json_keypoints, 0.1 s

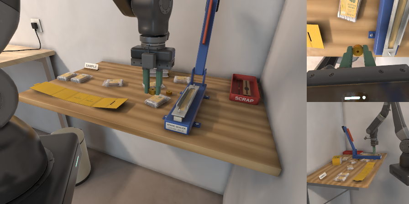R 384 183 95, 0 0 -100, 88 -48 0, 23. Base. Camera 291 -281 309, 18 86 -47, 98 -20 1
{"arm": {"points": [383.7, 183.3, 214.9, 364.7, 193.6, 94.9, 402.4, 172.8, 94.9]}, "base": [0.0, 0.0, 0.000]}

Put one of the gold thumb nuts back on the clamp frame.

{"arm": {"points": [392.3, 172.9, 222.5, 382.1, 174.0, 102.5, 402.0, 171.4, 102.4]}, "base": [0.0, -0.1, 0.000]}
